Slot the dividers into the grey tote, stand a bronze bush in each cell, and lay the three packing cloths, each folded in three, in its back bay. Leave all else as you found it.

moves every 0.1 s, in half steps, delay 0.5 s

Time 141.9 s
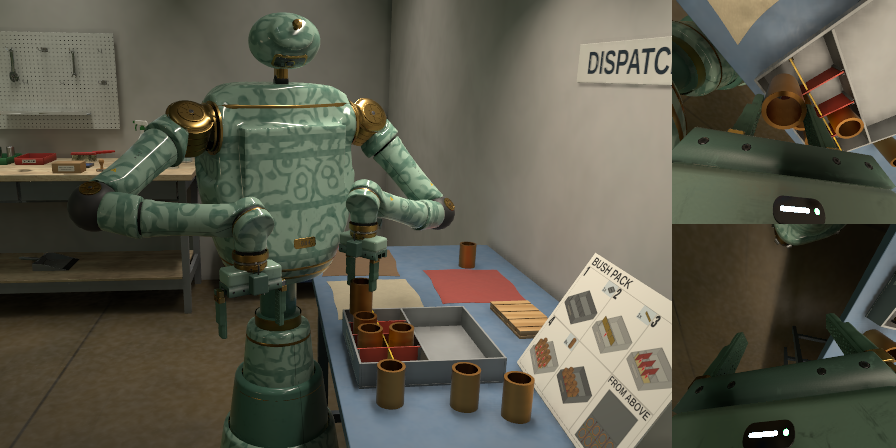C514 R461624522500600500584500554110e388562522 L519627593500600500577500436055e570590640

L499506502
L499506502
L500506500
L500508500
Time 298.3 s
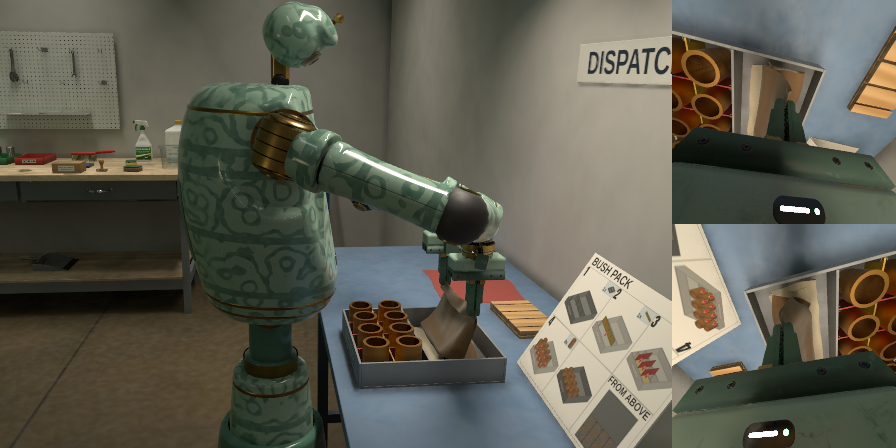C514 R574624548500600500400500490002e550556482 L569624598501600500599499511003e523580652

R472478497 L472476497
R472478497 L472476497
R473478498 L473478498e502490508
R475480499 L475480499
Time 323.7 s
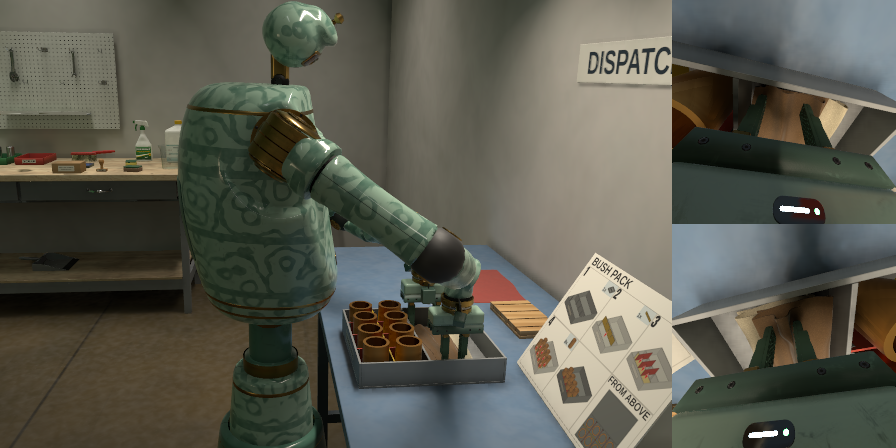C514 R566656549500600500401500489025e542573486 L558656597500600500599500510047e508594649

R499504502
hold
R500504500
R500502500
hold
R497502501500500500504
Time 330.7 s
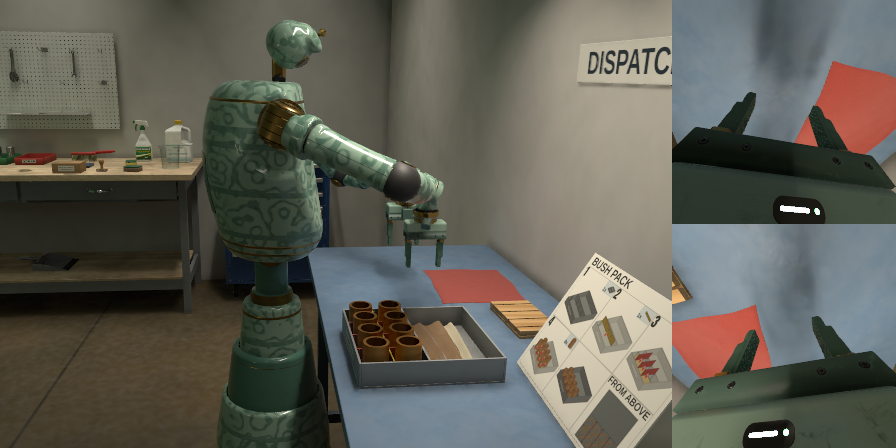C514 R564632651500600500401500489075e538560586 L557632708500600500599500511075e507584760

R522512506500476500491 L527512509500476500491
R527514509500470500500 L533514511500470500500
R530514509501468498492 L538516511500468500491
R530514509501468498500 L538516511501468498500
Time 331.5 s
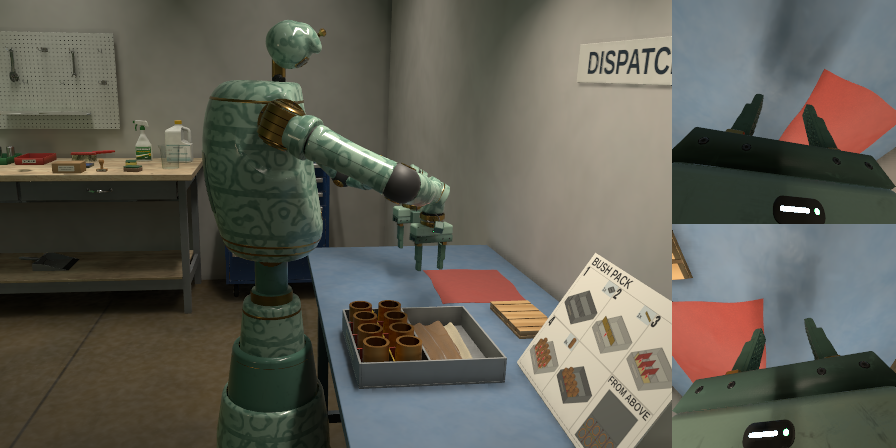C514 R569635653499600499405499468048e538562590 L564635710500600500595500531047e509584758

R530514509501468498493 L536516510499468497493
R528514508501470498500 L535514512499468497500
R525514508501472498497 L531512510501472498497
R519510507499480497500 L524510507501480498500
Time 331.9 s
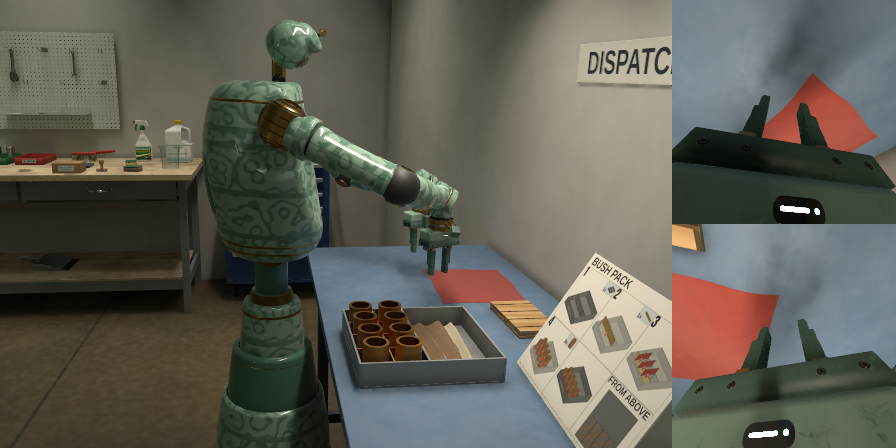C514 R576639655499600500415499447030e539564595 L572638712500600500585500553030e512583754

R511506505498486499500 L515506502501488498500
R504502500 L508502502500494500500
hold
R499498497501500498500
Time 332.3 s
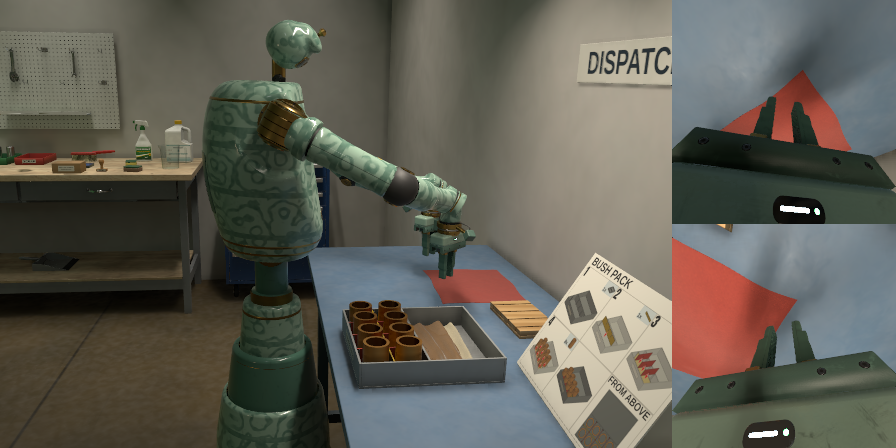C514 R582642657499600500429500429020e539566602 L580642715500600500570500571020e515581749

hold
R500500500
R499500502
R499500502
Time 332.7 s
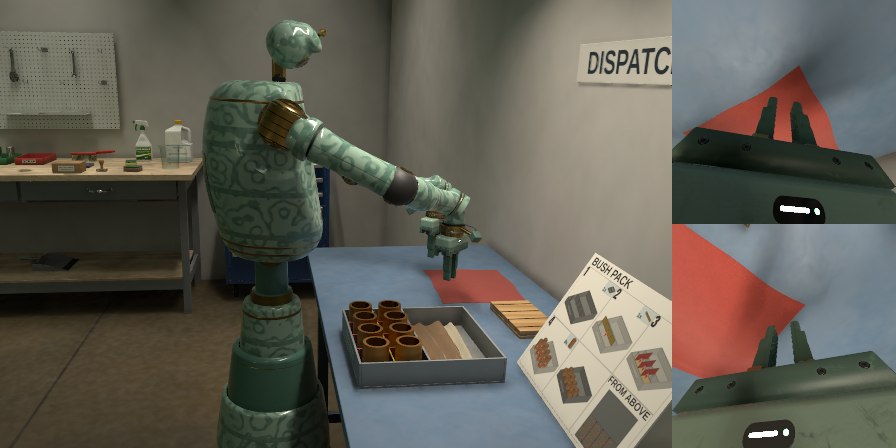C514 R584643658500600499436499423020e539567606 L583643715500600500564500577020e517580745

R499506502 L499506502
R502516501 L501516503
R505528503 L503528507
R507538504 L505536508501498498500
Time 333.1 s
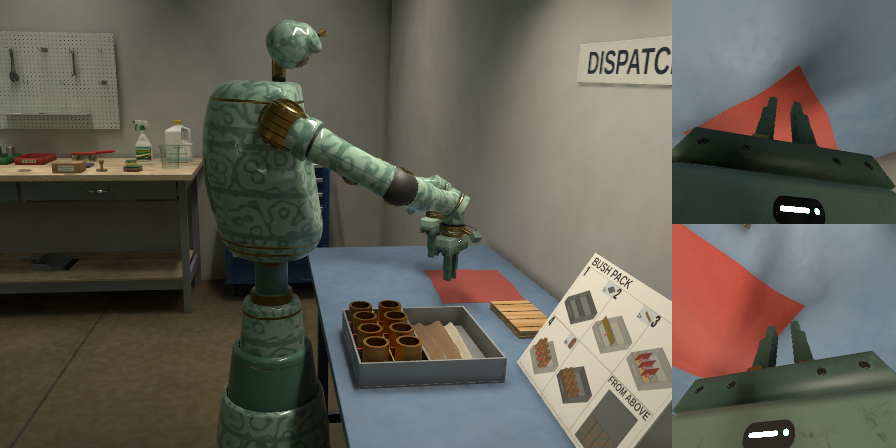C514 R585643658500600500436500423020e539567605 L583643715500600500564500577020e517580745

R504540505500500500500 L505540508
R501538503 L502538504
R502534501 L501532503
R500530500 L500528500
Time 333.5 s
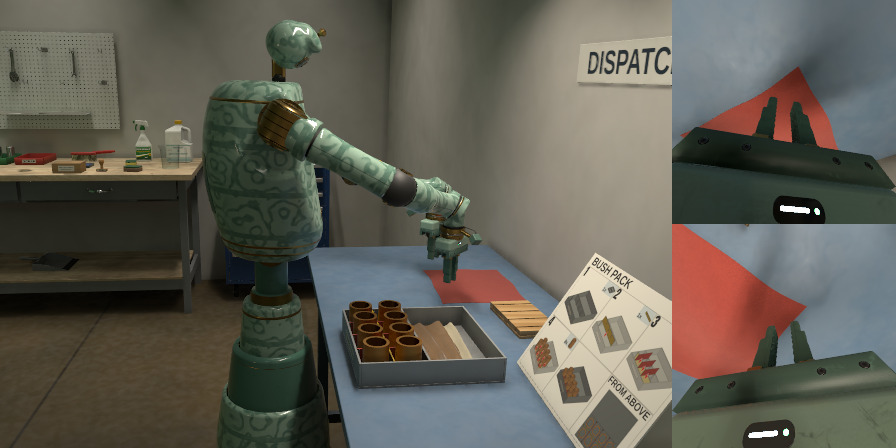C514 R585646658500600500436500423020e539567606 L583646716500600500564500576020e517580745

R500520500 L498522499
R500512500 L500514500
R498506499
hold
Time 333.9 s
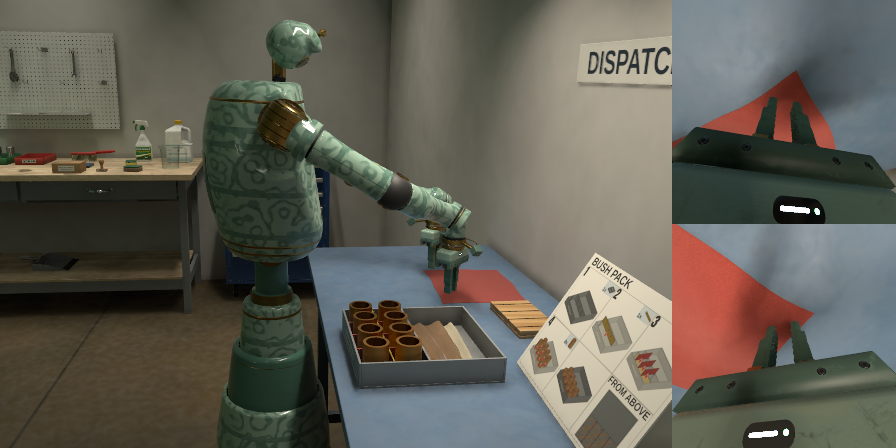C514 R586654659500600500436500423020e537571613 L584654717500600500564500577020e518580741

hold
hold
R500500500
R500502500 L498502499
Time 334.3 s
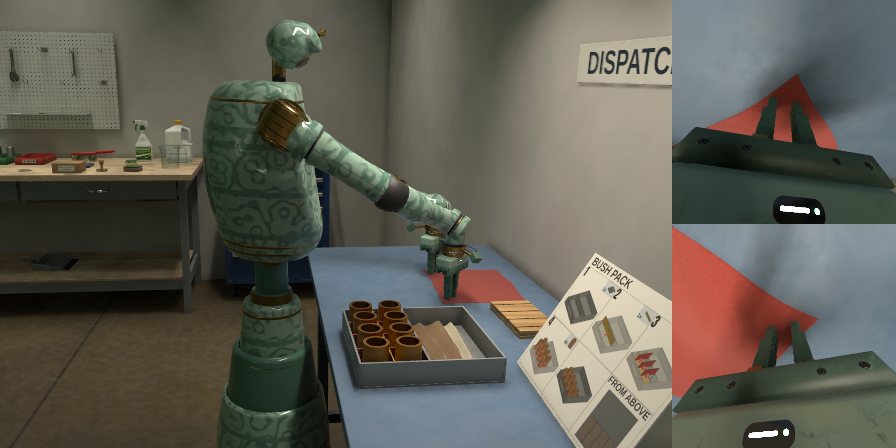C514 R586658659500600500436500423020e535573616 L584658717500600500564500577020e518580738

R500504500 L498504499
R497504501 L498506499
R497506501
R500506500
hold
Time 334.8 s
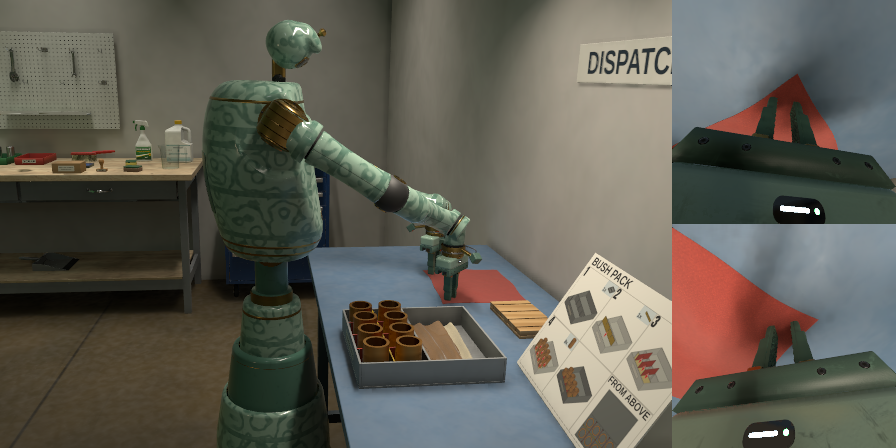C514 R586659659500600500436500423020e535573617 L584658717500600500564499577020e518580738

hold
R498506499
R493504500500502500500 L496506502500502500500
R486504501500504500500 L493506503500504500500
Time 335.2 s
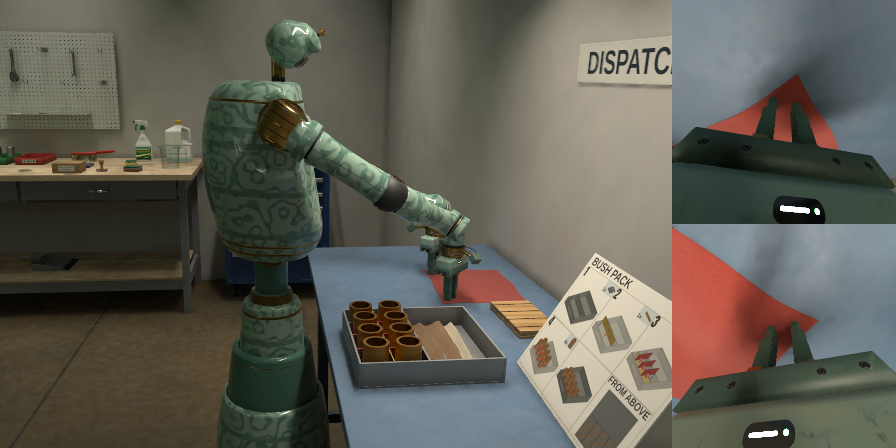C514 R586659659500600500436500423020e535573617 L584659717501600500564499577020e518580738

R479504504500506500500 L488506504499504502500
R477506503502506501500 L485504505499504502500
R476506504502506501500 L487504506500506500500
R474504505500506500500 L487506506500506500500
R472504504499506502500 L487506506502506501500
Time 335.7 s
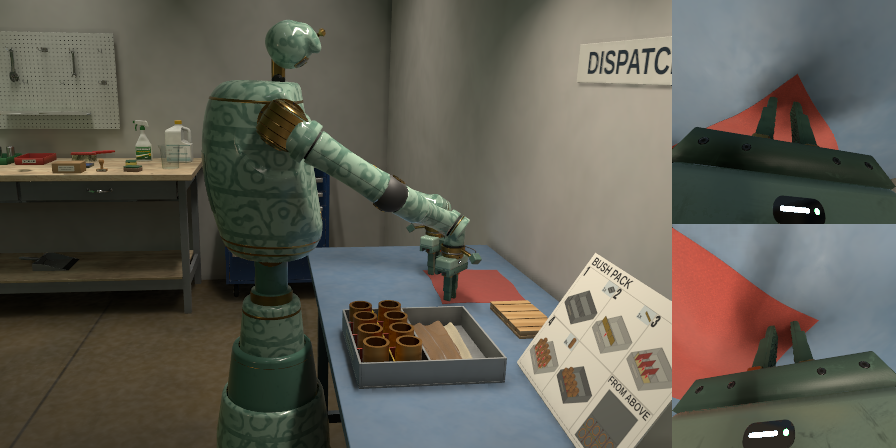C514 R586659659500600500436500423020e535573617 L584659717501600500564499577020e518580738

R471506506499508502500 L484506507502508501500
R470506507500508500500 L483506508500508500500
R467506508500508500500 L482506510499508502500
R465506507502508501500 L482506510501508503500
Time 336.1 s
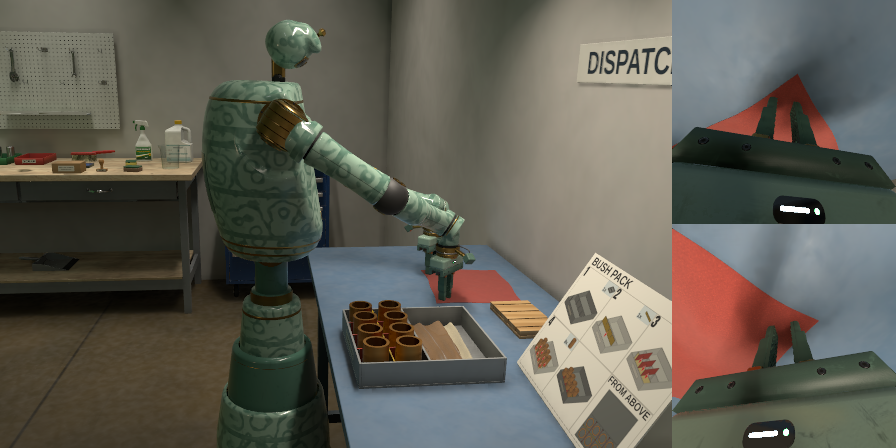C514 R582659660500600500433500426020e535574613 L582659718501600500567500574020e516582741

R465506507501508503500 L485506509502508501500
R464506509499510502500 L483506508500508500500
R463506510500510500500 L482506510500510500500
R463504510500510500500 L481506512499510502500
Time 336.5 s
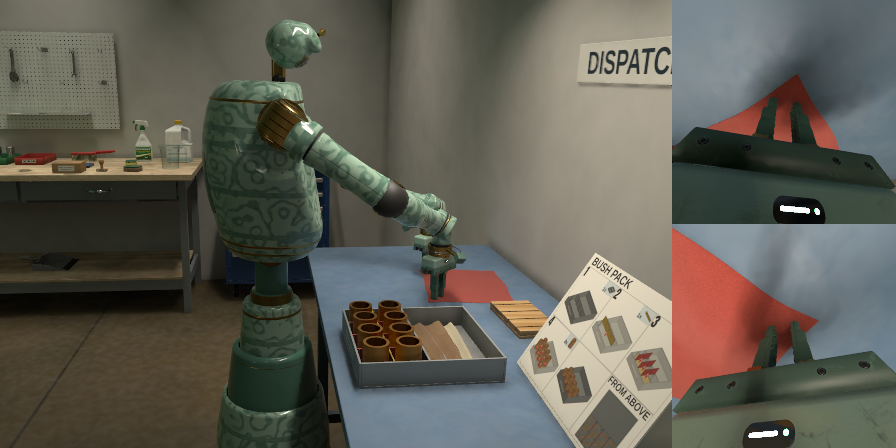C514 R576659661500600500429500430020e534575609 L579659719501600500571499570020e514584744

R463504510500510500500 L481506512501510503500
R464506513501510503500 L483506513502510501500
R463506515501510503500 L483506513500510500500
R463506515500510500500 L483506513500508500500
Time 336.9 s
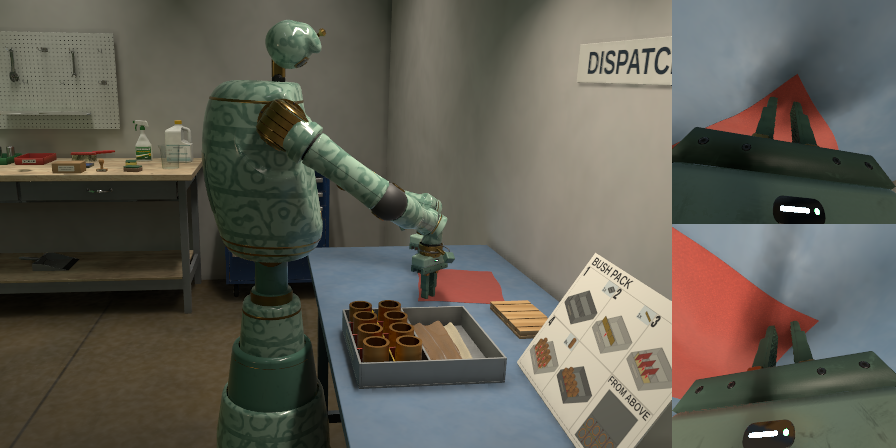C514 R569659663500600500425500434020e533576607 L577659720501600500575499566020e512585748

R463504515500510500500 L481506512500510500500
R463504515500508500500 L483506513501510503500
R462506516500510500500 L482506515501510503500
R463506518500510500500 L482506515502510501500
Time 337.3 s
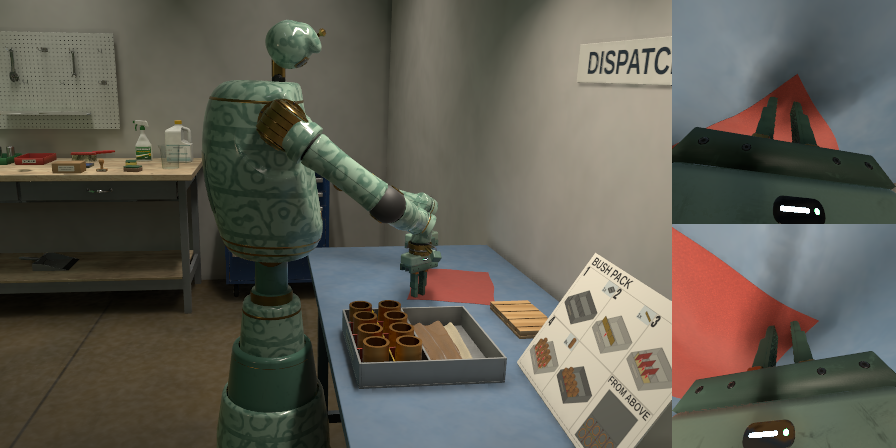C514 R562659665500600500420500440020e532578605 L573659722501600500580499560020e509586751

R463504518501510503500 L482506515500510500500
R465504516501510503500 L483506513500510500500
R466506517500510500500 L484506514500510500500
R468506518500508500500 L484506514501510503500
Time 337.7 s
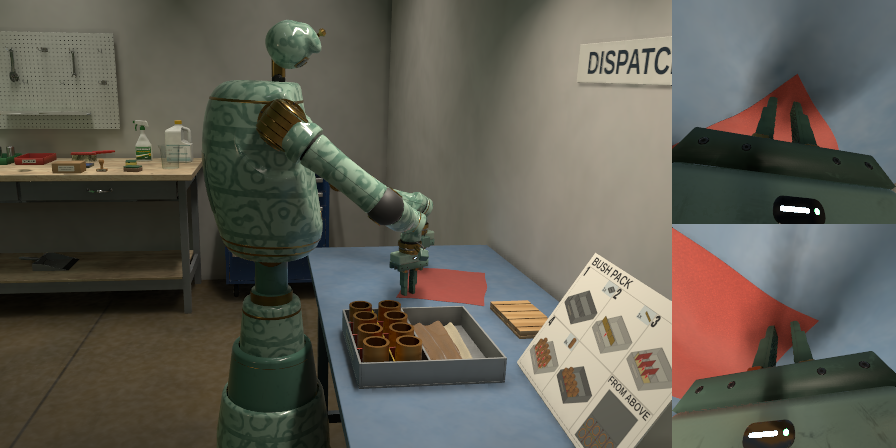C514 R555659668500600500416500445020e531579605 L570659725501600500584499555020e507587755

R467506520500508500500 L484506514501508503500
R467506520500510500500 L486506515502508501500
R468504518500510500500 L486506515500508500500
R471504517500508500500 L486506515500508500500
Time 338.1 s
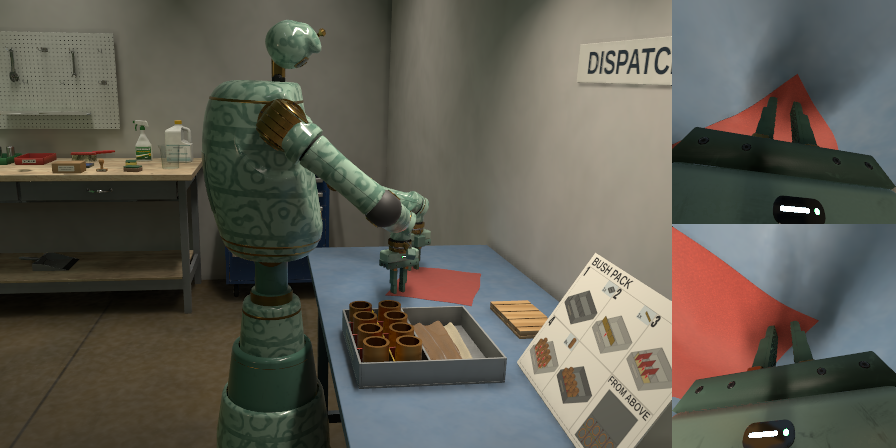C514 R548659672500600500412500452020e530580606 L567659727501600500587499549020e504588759

R472504518500508500500 L487506513500508500500
R474504519500508500500 L488506512502508501500
R475504518500508500500 L487506513501508503500
R476504516500508500500 L487506513499508502500
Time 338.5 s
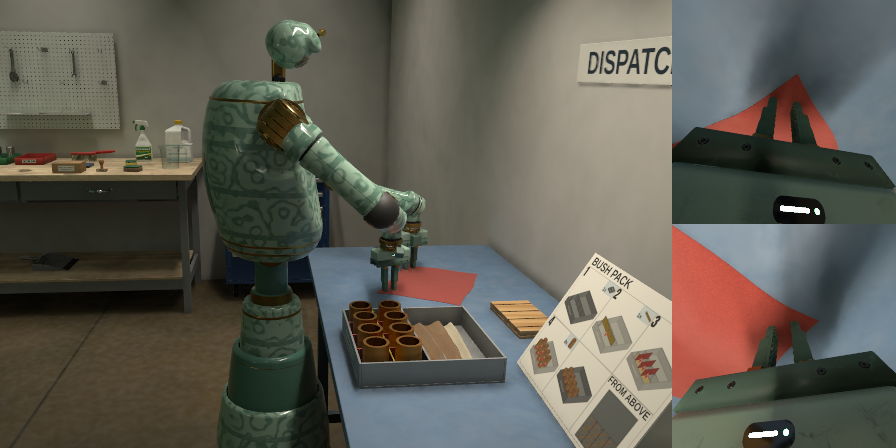C514 R542659676500600500409500458020e529582608 L565659729501600500590499543020e502588762

R478504517500506500500 L488506512500506500500
R479504515500506500500 L491506511502506501500
R482504515500506500500 L491506511502506501500
R483504513502506501500 L491506511500506500500
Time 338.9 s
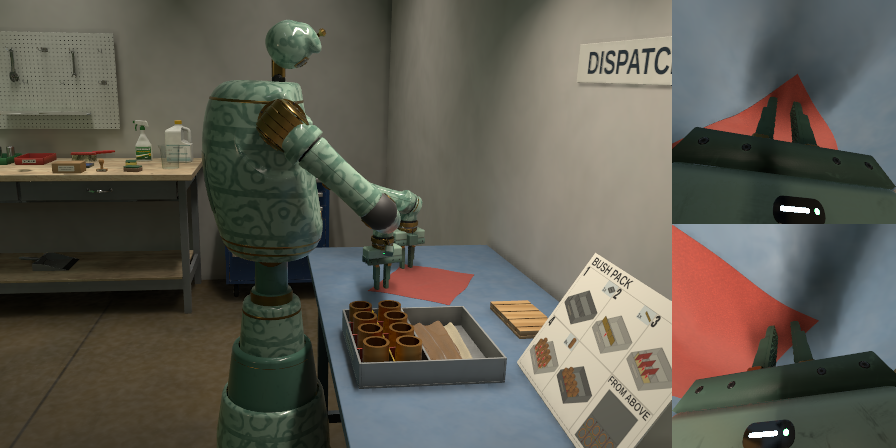C514 R537659680500600500407500463020e528583611 L563659732501600500593499538020e500588765

R485504512 L492506509500504500500
R491504506500502500500
R496504502 L497506505
hold
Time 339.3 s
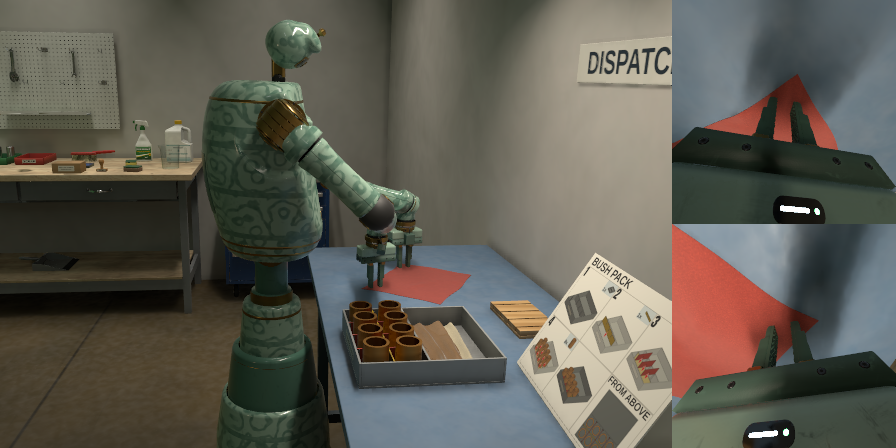C514 R532659683500600500405500468020e527585614 L561659734501600500594499533020e498588767

hold
R497500501 L498500503
R498494499 L498494503
R501484498 L497484501
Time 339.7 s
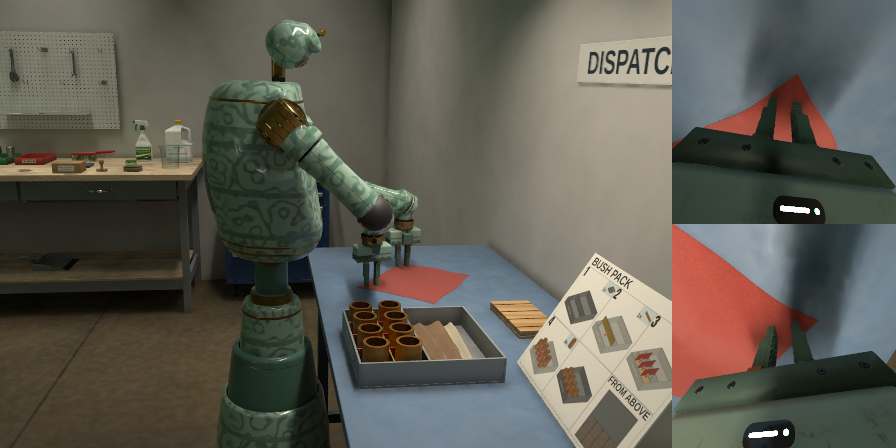C514 R530659685500600500405500470020e526585615 L560659735501600500595499530020e497587768

R504474498500500500503 L497474498
R511470493500496500500 L491472492500496500500
R520472486500490500503 L484472483499490502505
R535474477500484500500 L476474474499484502500
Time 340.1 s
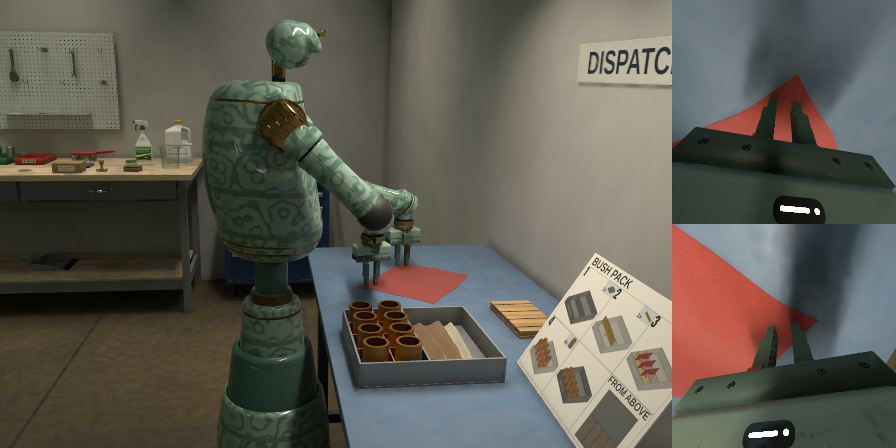C514 R530659685500600500405500470020e526585615 L560658735501600500595499530020e497587768

R547476470499480502504 L469476467502480501507
R551478466499478502500 L465478462502478501500
R553478467500476500503 L463480461499478502504
R553478467500476500500 L461480460499478502500
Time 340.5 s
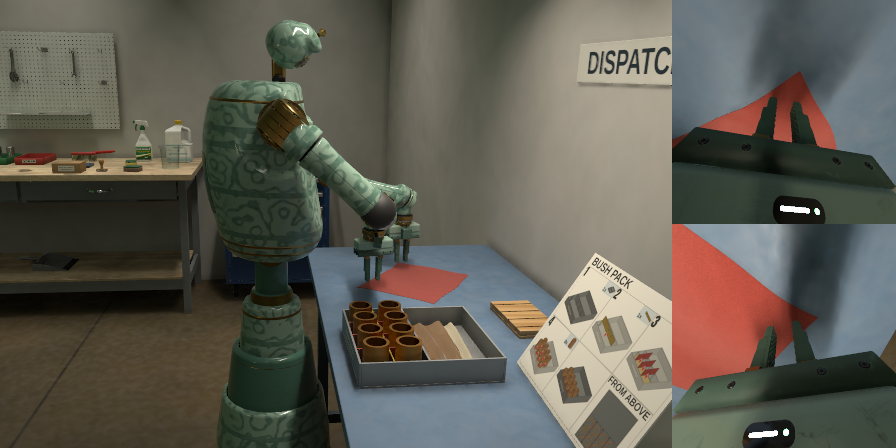C514 R531654684500600500405500468025e528583614 L558653734501600500595499532020e497586770

R553478467500478500504 L461480460499476502503
R551480466500478500500 L464480459499476502500
R550482467498478499500 L465482458501478503500
R546486472498478499500 L466486451502478501500
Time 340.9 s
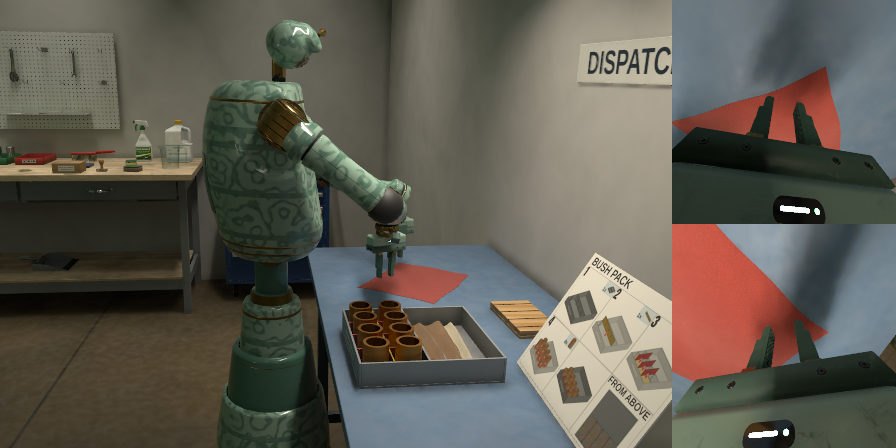C514 R541649678499600500411500455032e532579609 L552648727501600500589499546033e495587771

R541488476500478500500 L469490448500478500500
R535494477500478500500 L469494443499480502500
R531496479500480500500 L469494439499480502500
R530496481500480500500 L472496438500480500500
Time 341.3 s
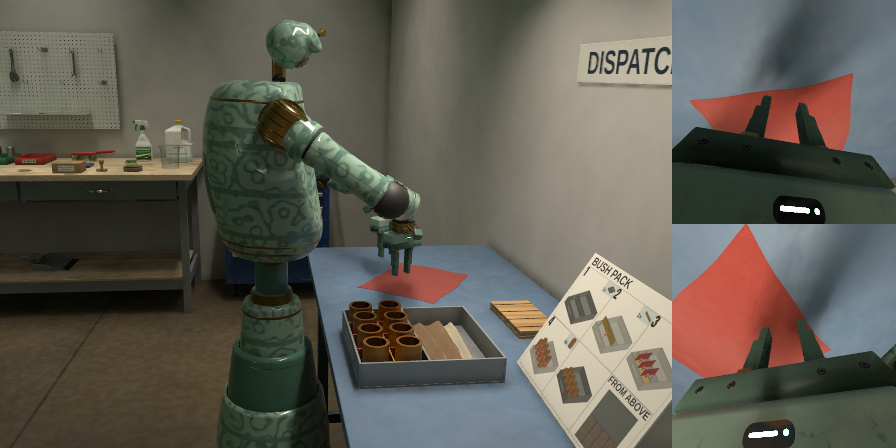C514 R552644671499600500420499440036e534574603 L544644719500600500580500560036e494588771

R532496482500480500500 L472496438500480500500
R532498482501480498500 L471498440500480500500e504518455
R531498484501480498500 L471496440500480500500e502518454
R529498483500480500500 L473496441500480500500
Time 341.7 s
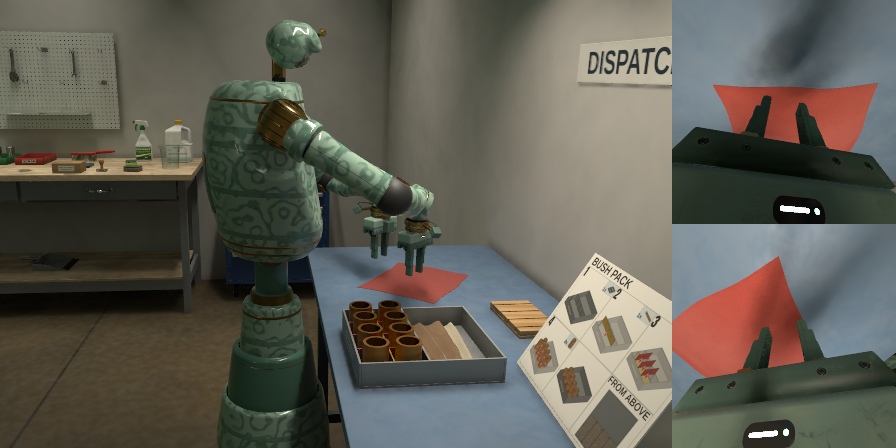C514 R561642666499600500431499428036e536572600 L537642708500600500569500572036e495590767

R527496483498482499500 L476496448500482500500
R519498488498488499500 L482498461499486502500
R511498493500492500500 L488498474499492502500
R507500497 L492500486500496500500
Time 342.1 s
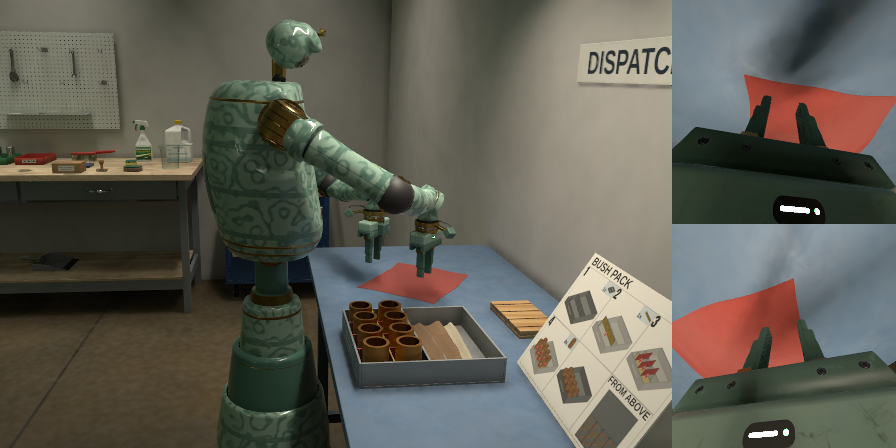C514 R567642662500600500442500418036e536570599 L531642695500600500558500582036e497593759

hold
hold
R497498501
hold
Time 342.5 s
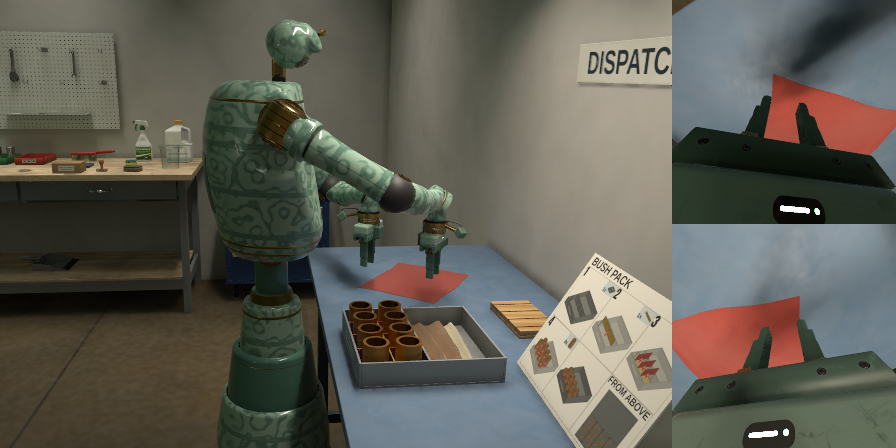C514 R572642659500600499452499412036e537569599 L527641685499600500548501588036e498596750

R498500499
R498508499 L502508504500502500500
R497520501500502500500 L505518508500504500500
R493534503501506498500 L505534510500508500500
R493544503501508498500 L507544511498510499500
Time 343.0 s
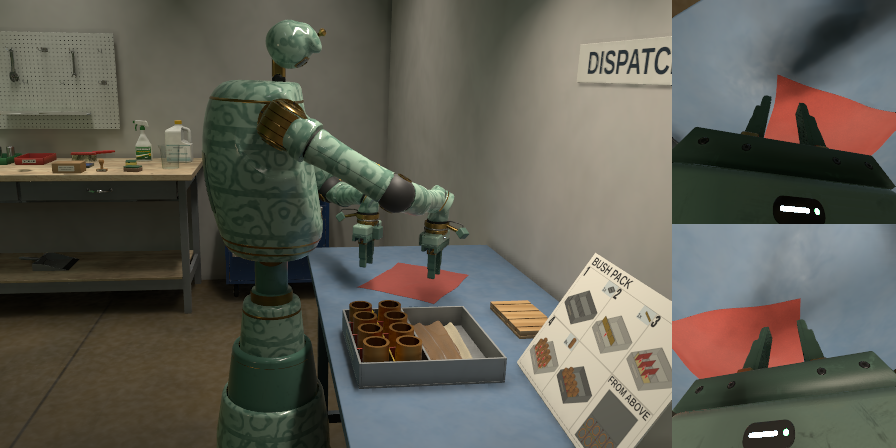C514 R573641659499600500453499412036e537569599 L526642684500600500547500588036e498596749

R493546503501506498500 L508546510
R496542502500504500500 L506542506501504498500
R497536501 L501536503
R498530499 L500530500
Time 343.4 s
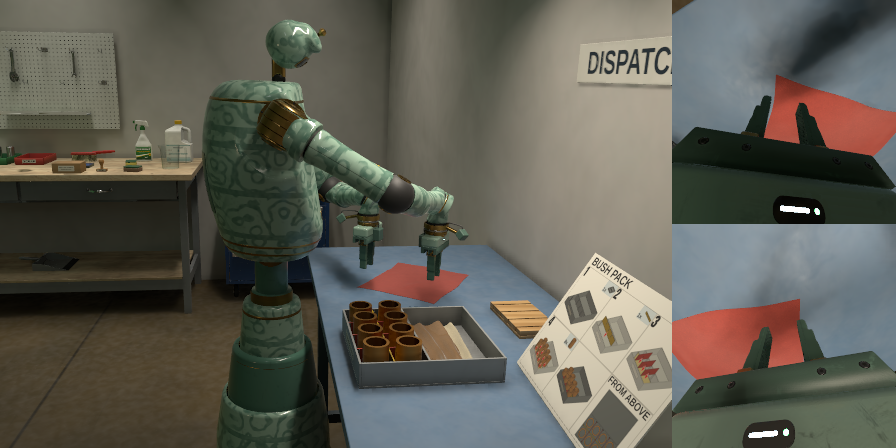C514 R573643659499600500452499412036e536570599 L527643684499600500548500588036e497596749

R498522499 L500520500
R500514500 L500514500
R500506500
hold
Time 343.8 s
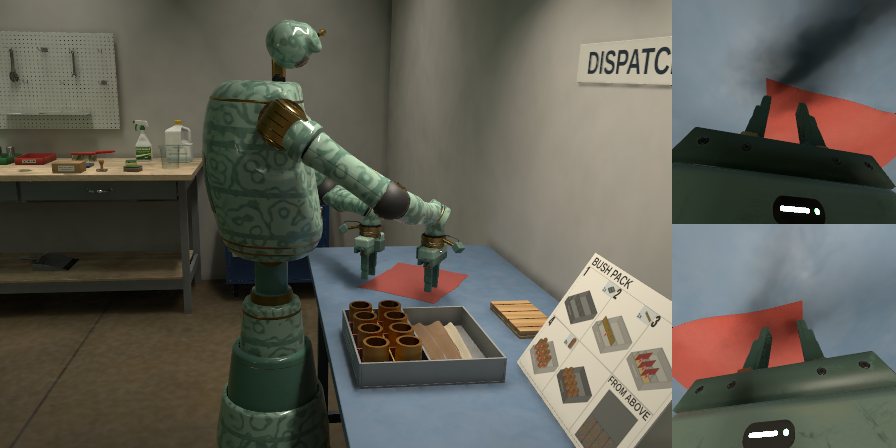C514 R572653659500600500448500414036e534575602 L529653686500600500552500585036e494598750

hold
hold
R500500500 L500502500
R500504500 L500504500
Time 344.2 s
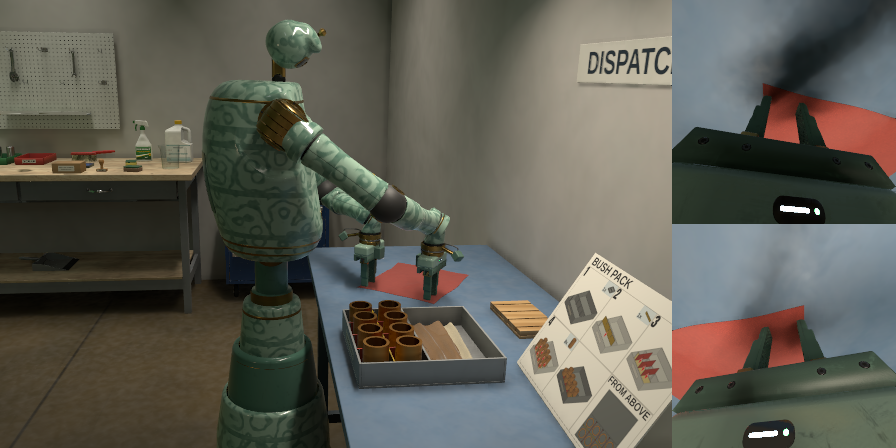C514 R571658659500600500448500414036e533577604 L529658686500600500553500585036e493599749

R499506502 L498506499
R499506502 L497506501
R498508499 L497508501
R498508499
R498508499500502500500
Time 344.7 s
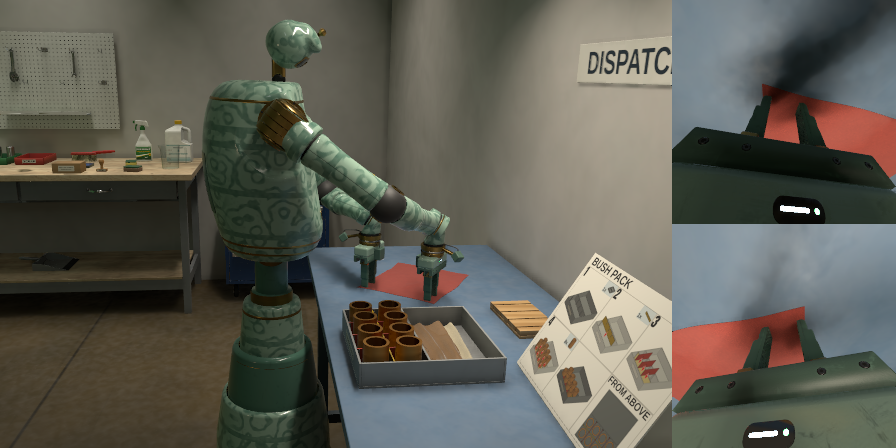C514 R572658659500600500448500414036e532577604 L529659686500600500553500585036e493599749

R498506499 L497506501499500502500
R498506499500500500495 L497506501499500502496
hold
hold
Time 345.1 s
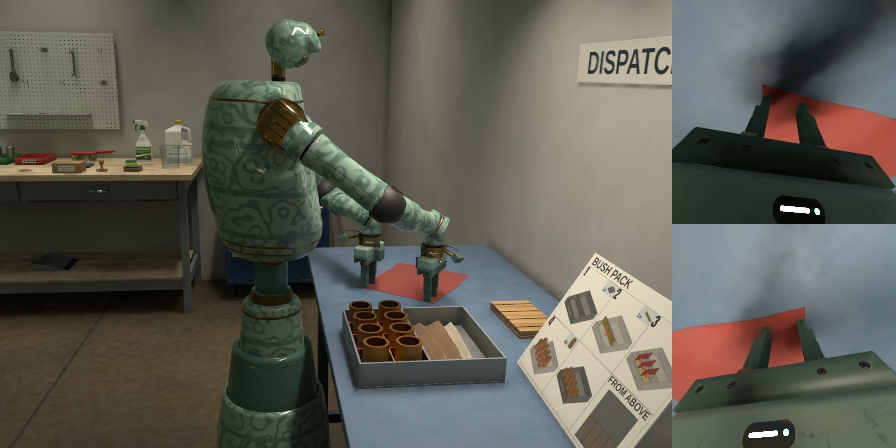C514 R572659659500600500448500414036e532577605 L529659686501600500553499585036e493599749

hold
R498506499500500500495 L497504501499500502495
hold
L498506499
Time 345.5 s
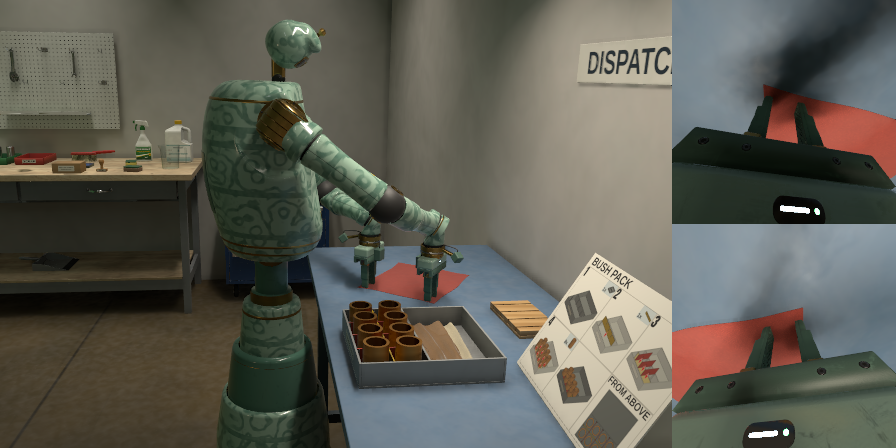C514 R572659659501600500448500415032e532577604 L529659686500600500553500585032e493599749

hold
R498508499500500500495 L497506501500500500495
hold
hold
R500506500
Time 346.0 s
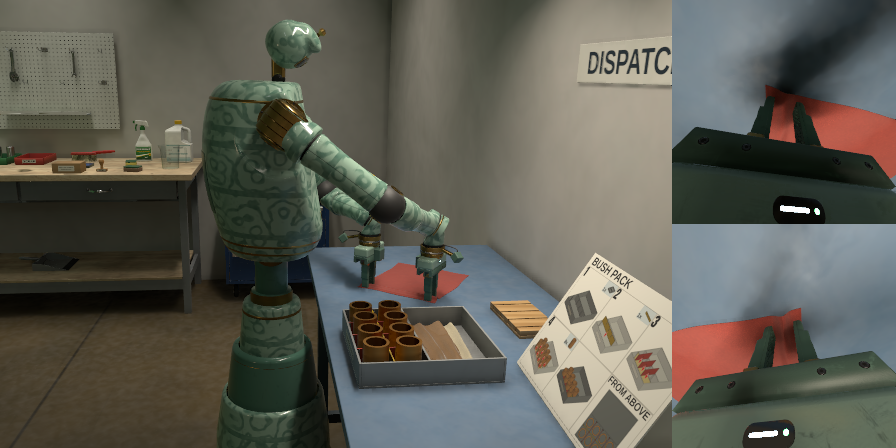C514 R572659659501600500448500415027e532577604 L529659686500600500553500585027e493599749

R500506500500500500496 L500506500499500502495
hold
R498506499
hold
R498506499501500503494 L497506501500500500495
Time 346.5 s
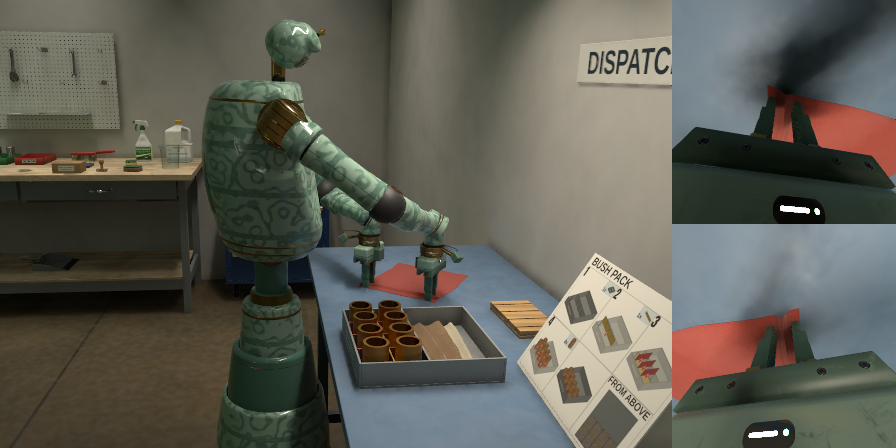C514 R572659659501600500448500415022e532577604 L529659686501600500553500585023e493599749

R498508499
R500508500500500500500
R498506499
R498506499500500500497 L499506502499500502496
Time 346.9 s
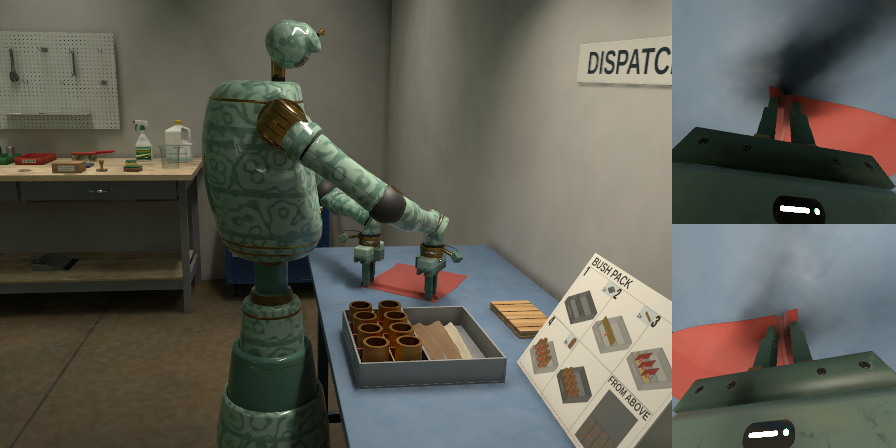C514 R572659659501600500448500415018e532577604 L529659686500600500553500585018e493599749

R498506499500500500497
R498508499
hold
R498506499499500502497 L498506499502500501497
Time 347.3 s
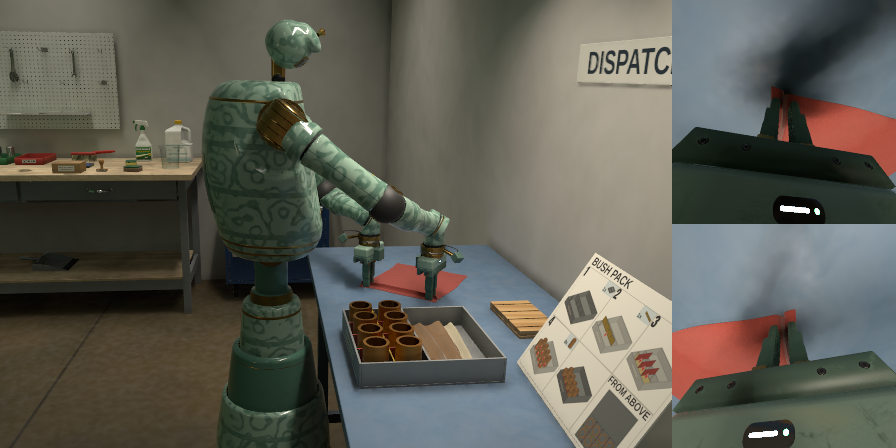C514 R572659659501600500448500415012e532577605 L529659686501600500553500585013e493599749

hold
R500508500500500500503 L497506501499500502504
hold
R498506499500500500495 L499506502500500500495
hold
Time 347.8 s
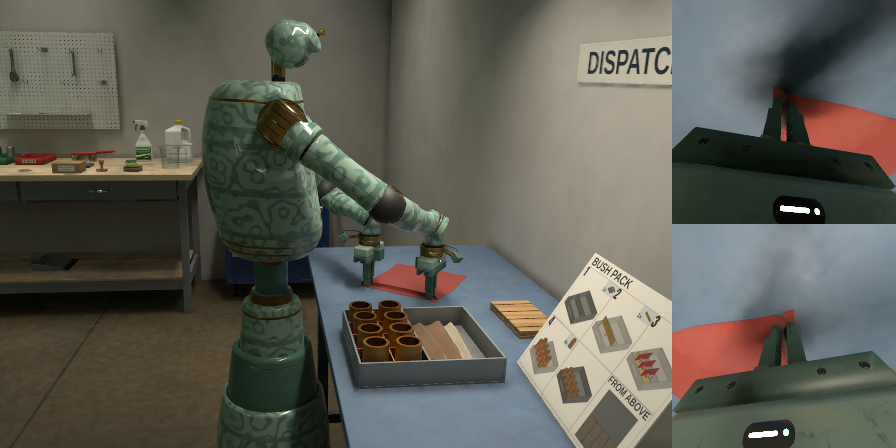C514 R571659659501600500448500415009e532578604 L529659686500600499553500585009e493599749

hold
hold
R498508499
hold
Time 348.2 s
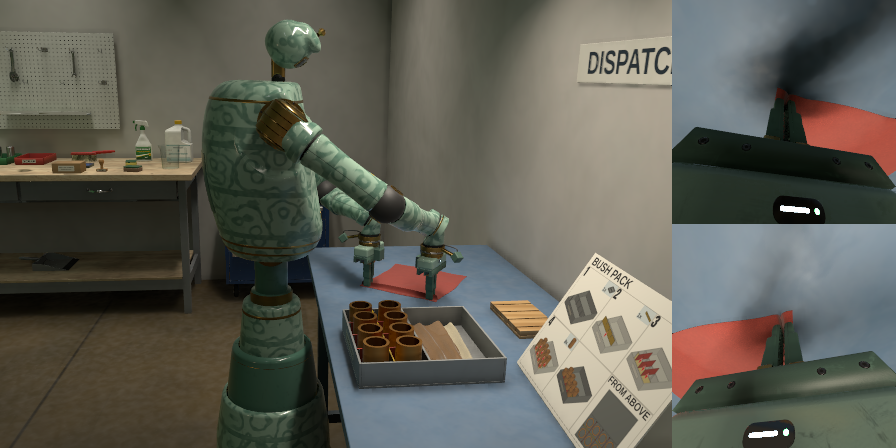C514 R572659659501600500448500414004e532578605 L529659686500600500553500585004e493599749

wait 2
R498502499 L498502499
R500496500 L498496499
R502484501502502501500 L499484502
R502470504 L501470503
R503458507 L503458507
R507450511499500502500 L506450513501500503500
R512444519 L512446519
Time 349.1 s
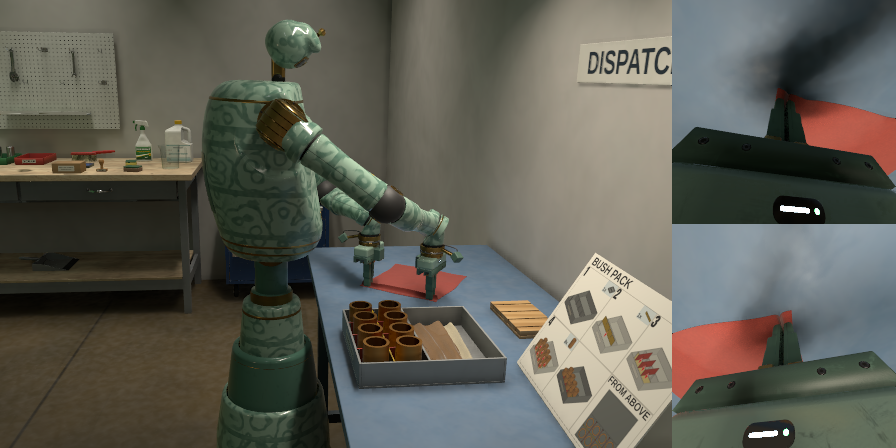C514 R571659659501600500448500414002e532577604 L529659686500600500553500585003e493599749

R515442526 L513444524
R517440527 L514442527
R517440527 L516442528
R517440527 L517442527
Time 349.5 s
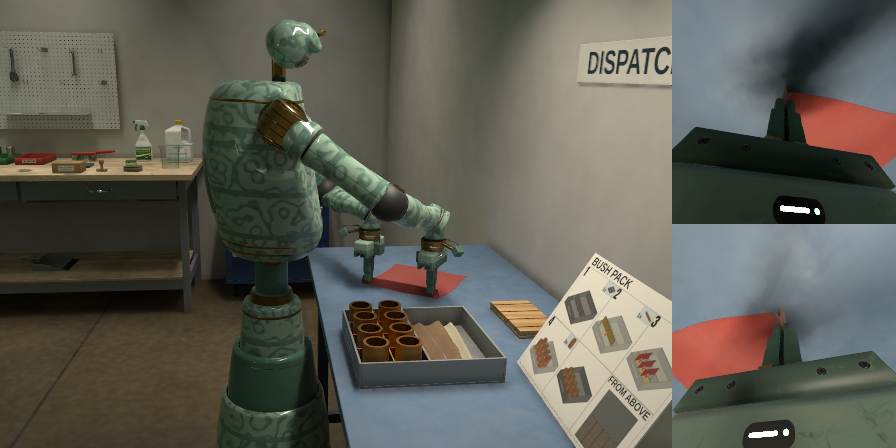C514 R572653660501600501447501415002e534575603 L529653687501600500553500585003e494598750

R517440527500502500500 L517440527
R514440523 L517440527502502501500
R511438521500504500500 L514440527502504501500
R508438514500506500500 L513438524502506501500e529462522
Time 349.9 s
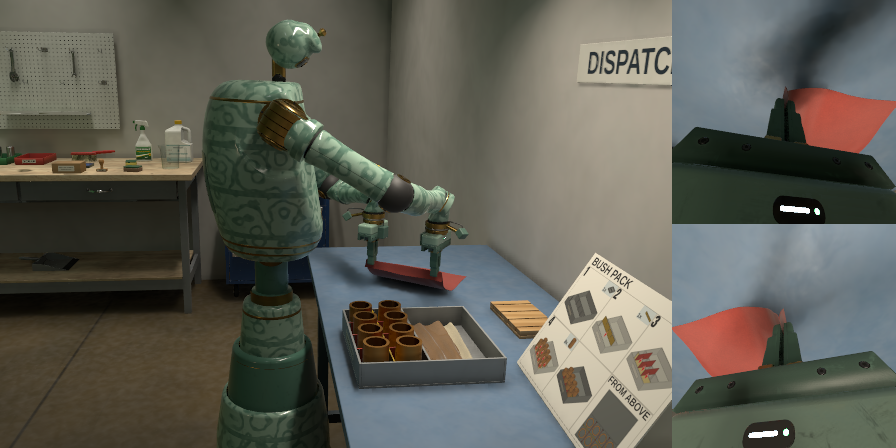C514 R575641665500600500447500415002e537570605 L532641692500600499553501585003e498594755

R504436509500508500500 L513436522500508500500
R500436504500510500500 L512438519500510500500
R499436502500512500500 L514438520502512501500
R499436502499512502500 L512436519502512501500
